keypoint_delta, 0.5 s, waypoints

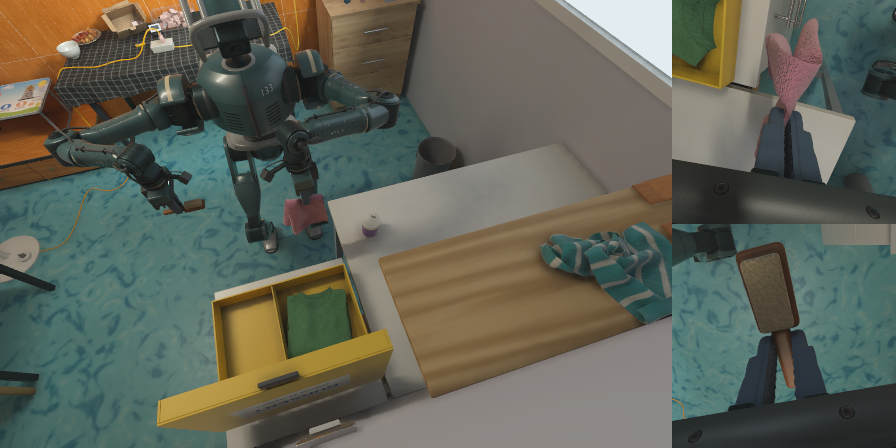R -495 750 501, 0 100 0, 26 0 -96, 15. L -105 706 492, 4 99 -14, -27 15 95, 3. Base. Camera 1730, -2 86 50, 100 3 0

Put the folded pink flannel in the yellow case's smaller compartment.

R500500500503499485495499513 L500500500501500495498501504 B529455500
